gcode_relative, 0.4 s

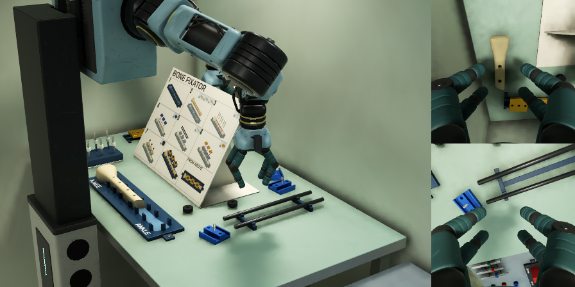R 273 -277 141, 0 0 -100, 95 -31 0, 43, tips 19 -29 131, 19 30 132, -19 29 131, -19 -29 131. L 504 266 119, -1 0 -100, -100 9 1, 44, tips 19 30 131, 19 -30 131, -19 -30 131, -19 30 131. Base. Camera -535 -1435 795, 48 79 -37, 85 -52 0

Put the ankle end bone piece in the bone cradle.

T2 G91 G1 X5.5 Y10.7 Z-43.2 A0.0 B0.0 C-0.6 S44.3
